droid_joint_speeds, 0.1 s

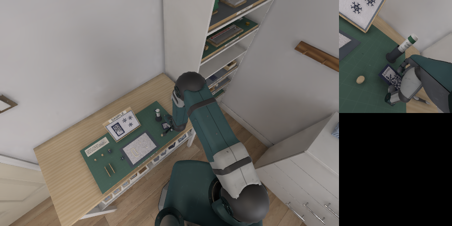R joints -38 69 110 -37 0, 431 310 41, 0 0 -100, 79 62 0, 29, tips 16 17 107, 16 77 108, 6 45 65. Torso joints 836. Base. Camera 5 191 971, 49 13 -87, 25 -97 0

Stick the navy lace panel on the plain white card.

[-0.17, -0.09, 0.13, 0.23, -0.39, 0.86, 0.000, 0.000, 0.000, 0.000, 0.000, 0.000, 0.000, 0.000, 0.000, 0.000, 0.000, 0.000, 0.00]
